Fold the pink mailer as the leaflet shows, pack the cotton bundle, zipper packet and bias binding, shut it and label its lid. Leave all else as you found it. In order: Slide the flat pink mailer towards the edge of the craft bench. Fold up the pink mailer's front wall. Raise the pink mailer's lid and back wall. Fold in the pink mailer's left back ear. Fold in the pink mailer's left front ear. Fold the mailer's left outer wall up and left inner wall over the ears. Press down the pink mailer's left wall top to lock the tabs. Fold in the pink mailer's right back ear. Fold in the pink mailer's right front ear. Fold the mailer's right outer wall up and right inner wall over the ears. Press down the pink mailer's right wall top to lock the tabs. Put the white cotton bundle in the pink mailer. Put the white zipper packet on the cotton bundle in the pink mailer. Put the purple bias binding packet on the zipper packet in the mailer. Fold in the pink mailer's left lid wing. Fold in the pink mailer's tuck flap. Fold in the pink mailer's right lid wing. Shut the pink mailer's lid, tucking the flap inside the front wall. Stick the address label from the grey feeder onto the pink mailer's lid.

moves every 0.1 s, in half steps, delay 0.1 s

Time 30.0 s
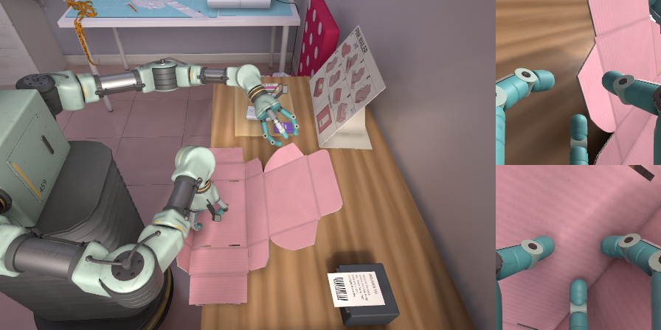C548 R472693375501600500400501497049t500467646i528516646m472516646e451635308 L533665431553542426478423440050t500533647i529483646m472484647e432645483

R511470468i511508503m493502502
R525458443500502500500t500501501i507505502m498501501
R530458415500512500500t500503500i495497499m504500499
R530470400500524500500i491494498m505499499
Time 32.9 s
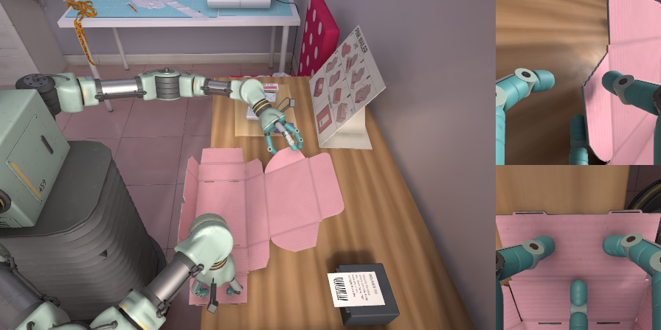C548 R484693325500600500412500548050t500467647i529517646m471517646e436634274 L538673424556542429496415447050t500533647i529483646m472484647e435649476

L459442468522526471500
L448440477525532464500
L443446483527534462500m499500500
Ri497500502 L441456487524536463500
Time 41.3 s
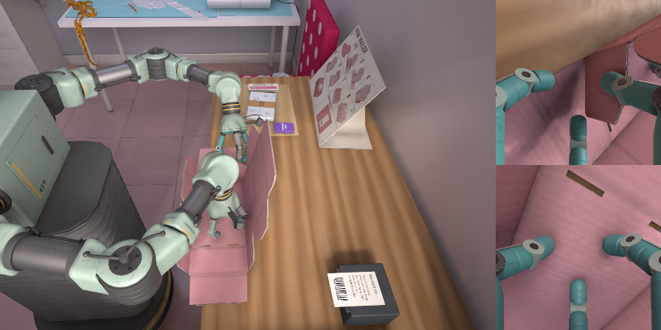C548 R486693369500600500400500497050t500467647i529517647m472516647e451632308 L494686424514575435523434428049t500531646i529484646m471483646e425640494

L489498448496454492500t500503501e485496518
Rm495501502 L491502448500448497500e495490506
Re498528499 L497506448500444500500t500503501e511490491
Rt500499500 L501506456497454500500e514500483
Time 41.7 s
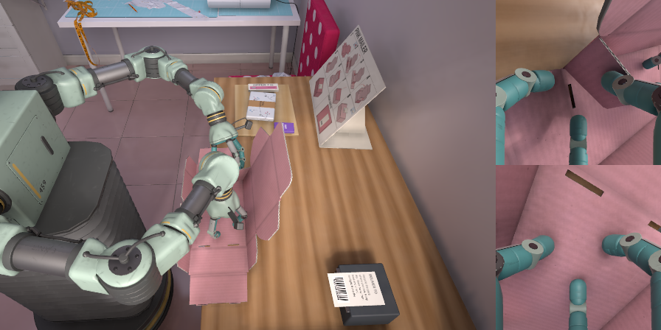C548 R486693369500600500400500497050t500467647i529516647m472516647e451633308 L492686415536573442537431438050t500532646i529484646m471483646e421641498

Rm495502502 L502506473e512504486
Ri496499501 L502498501500500500500e499498502
Rm495502502 L501496527502528501500
L503494547502546504500
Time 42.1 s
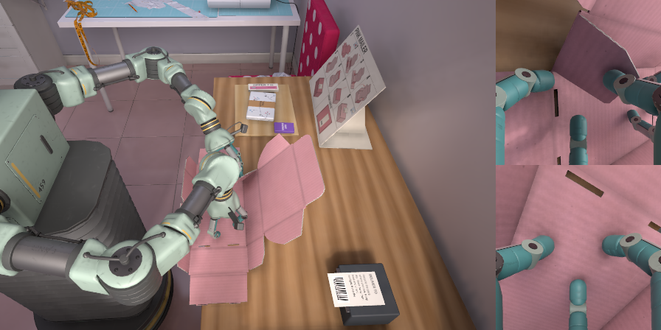C548 R486693369500600500400500497050t500466647i529516647m472516647e451633308 L493687411544572447546431444051t500534647i529484646m471483646e422640496

L508492556502554507500
L506492558501552511500
Rm495502502 L502488557503546515500
Rt500500501 L489482553506534518500t500499499
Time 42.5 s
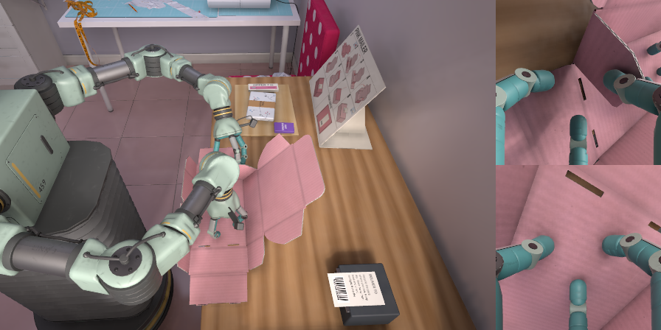C548 R486693369500600500400500497050t500467647i529516647m472516646e451633308 L493686422520575437528434431051t500534647i529484646m471483646e422639497

Ri496499500m494503502 L467472548509518518500
L446470536510508513500
Rt500499500 L429476522509506505500
L420484508505508497500
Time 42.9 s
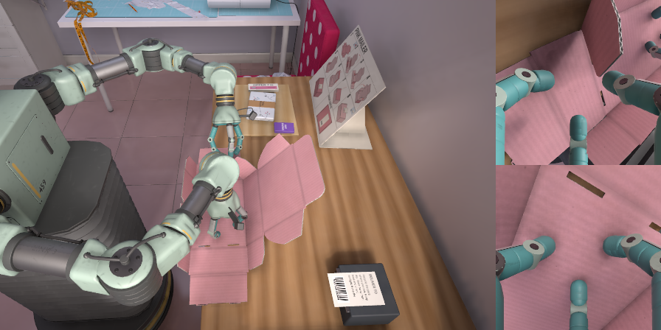C548 R486693369500600500400500497050t500468647i529517646m472517646e451633308 L485681430505579438526439425050t500533646i529484646m471483646e421634498

Rm494502502 L418488501505508491500
L419490500503508490500
L419490500503510490500
L416492500504510493500
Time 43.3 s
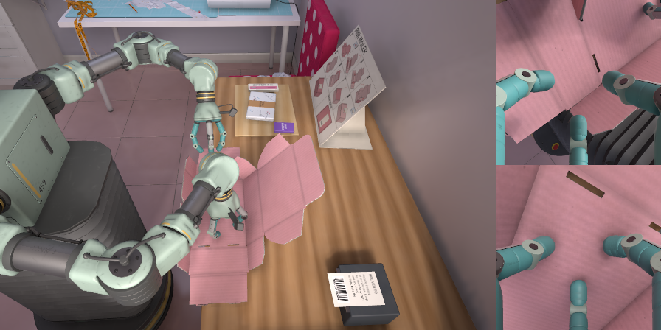C548 R486693369500600500400500497050t500467646i529517646m472517646e451633308 L470679431507580441519441422050t500533646i529484646m471483646e412632507

Ri495498501 L418492498504510493500
Rm494502503 L419498497504508493500
L421510491
L435518490
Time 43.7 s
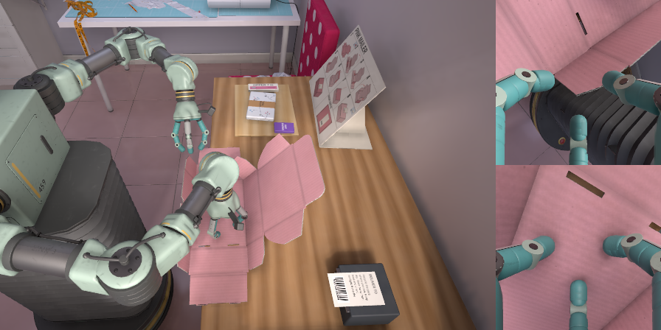C548 R486693369500600500400500497050t500467646i529517646m472517646e451633308 L455678431508581442511442420050t500533646i529484646m471483646e402632514

Ri495497501 L462514492
hold
hold
hold
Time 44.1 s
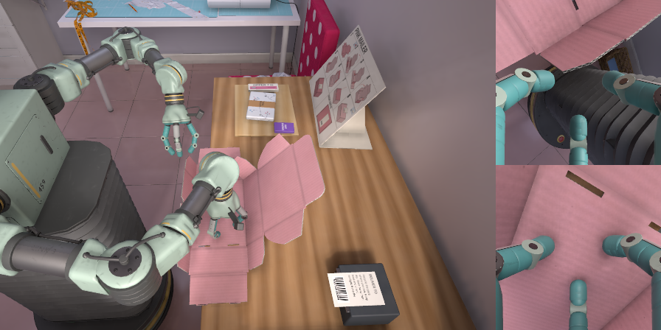C548 R486693369500600500400500497050t500467646i529517646m472516646e451633308 L448681429508581442511442419050t500533646i529484646m471483646e397633516

Rm493502503
hold
L503498497
Rm493503503
Rt500500501
hold
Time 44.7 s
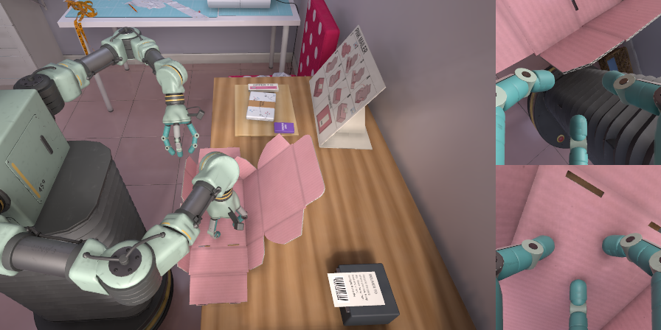C548 R486693369500600500400500497050t500467647i529517647m472516646e451633308 L448681429508581442511442420050t500533646i529484646m471483646e398633516

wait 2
L503526500
Rt500499500 L507552501
L520560504e510520495
Rm492503503 L536542504
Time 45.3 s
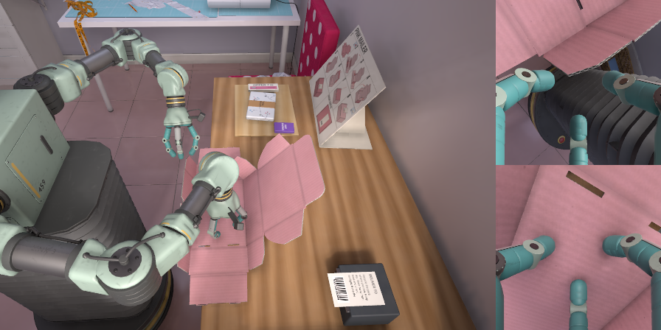C548 R486693369500600500400500497050t500467647i529517647m472516647e451633308 L449685429508581442511442420050t500533646i529484646m471483646e398635516

L552512500494500500500
L562490492488502498500
L565482476483504499500
L562482461481508497500
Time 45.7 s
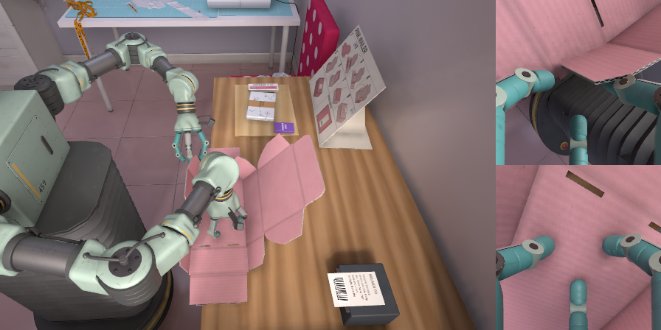C548 R486693369500600500400500497050t500467647i529517647m472516647e451633308 L457689430507579439510439421050t500533646i529484646m471483646e402637513

Rm492503502 L551486443486516498500t500500501
L538492433490526499500t500501501
L518498426494532500500t500502501
L504504427497534500500
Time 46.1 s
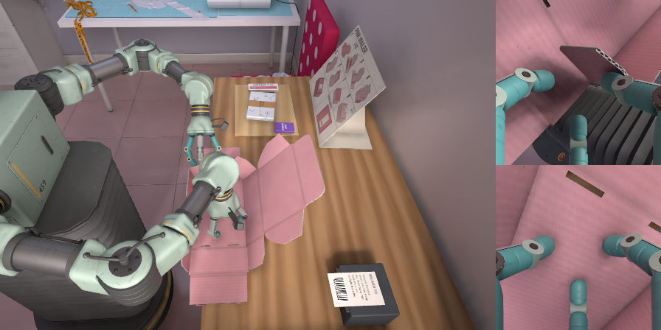C548 R486693369500600500400500497050t500467647i529517647m472516647e451633308 L467687421501573432502432427049t500531646i529484646m471483646e412639506

L496504449498524499500t500503501
Rt500499500 L497502479500508500500t500503501
Rm492503503 L502496523500488500500t500503501
L505494554503474500500
